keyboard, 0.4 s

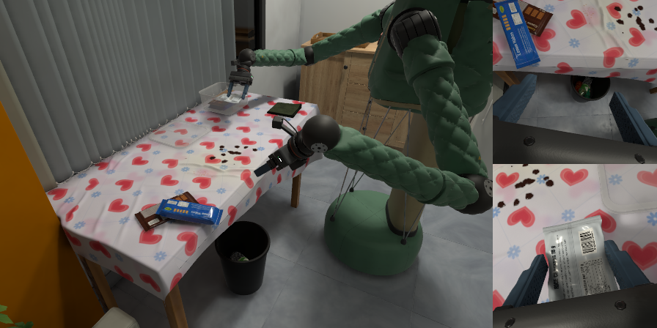R -66 538 1454, -29 72 -63, -91 0 41, 69. L 55 478 730, -52 71 47, 67 0 74, 89. Base. Camera 1430, -1 54 84, 100 3 0

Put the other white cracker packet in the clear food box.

R> a31 r6 w86 e3 x1
